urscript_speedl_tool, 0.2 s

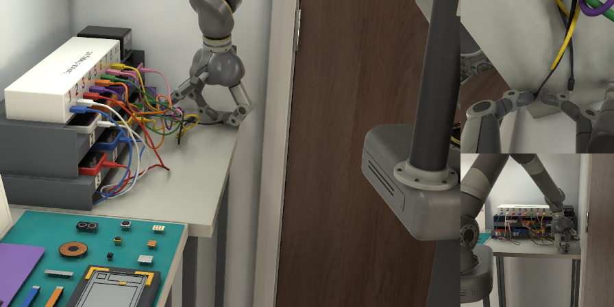R 1 554 1492, 7 98 20, -86 -5 51, 13, tips 0 -19 158, 30 125 157, 0 17 160, -30 124 157. Base. Camera 1415, 2 39 92, 100 -4 0

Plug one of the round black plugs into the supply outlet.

speedl(in_tool([0.003, 0.004, 0.020, 0.00, 0.00, 0.00]), a=5)
rq_move(233)
set_thumb([0.000, 0.000, 0.000])
set_index([0.000, 0.000, 0.000])
set_middle([0.000, 0.000, 0.000])
set_ring([0.000, 0.000, 0.000])
set_base([0.000, 0.000, 0.00])
